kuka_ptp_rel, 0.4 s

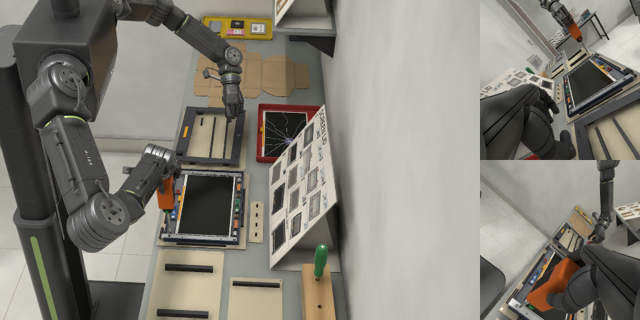R joints 45 60 -89 136 56 -42 -14, 259 -81 211, -1 4 -100, 2 100 4, 36, tips 11 20 104, 18 69 107, 1 69 107, -11 69 102, -23 68 92. L joints 33 63 -68 68 140 -59 -112, 407 342 121, 1 -26 -97, -18 95 -26, 17, tips 14 -19 90, 14 -61 92, 6 -36 63, -8 -34 55, -18 -33 50. Torso joints 925. Base. Camera 497 -1325 1340, -2 77 -64, 100 5 2

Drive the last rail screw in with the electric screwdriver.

R: PTP_REL {A1 -0.05, A2 -0.31, A3 0.03, A4 -0.21, A5 -0.11, A6 -0.06, A7 0.10}
R: GRIP(20.7)
L: GRIP(17.6)
